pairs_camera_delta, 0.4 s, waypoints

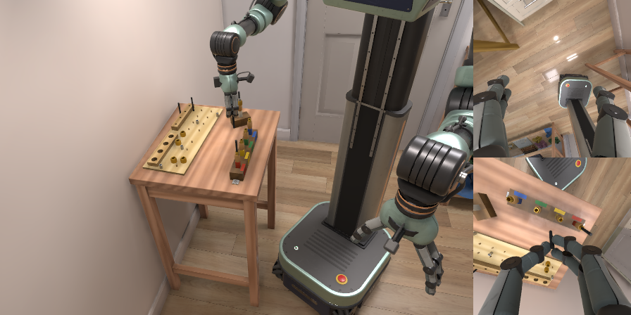R -18 -152 1179, 7 79 61, 18 59 -79, 0, tips 0 -10 146, 12 8 147, -12 5 146. L 291 188 651, 6 76 65, -72 -42 56, 126, tips 0 75 145, 12 -74 147, -12 -74 147. Base. Camera 850, -6 -76 -65

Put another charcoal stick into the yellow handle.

R: position x=+24 y=+21 z=-15 rotation rx=-0.4 ry=-3.0 rz=-2.8 thumb thumb_x=+0 thumb_y=+1 thumb_z=-1 index index_x=+0 index_y=-2 index_z=-1 middle middle_x=+0 middle_y=-1 middle_z=+1 | L: position x=+0 y=+0 z=+0 rotation rx=+0.0 ry=+0.0 rz=+0.1 | base forward=+0 left=+0 turn_left=+0.0
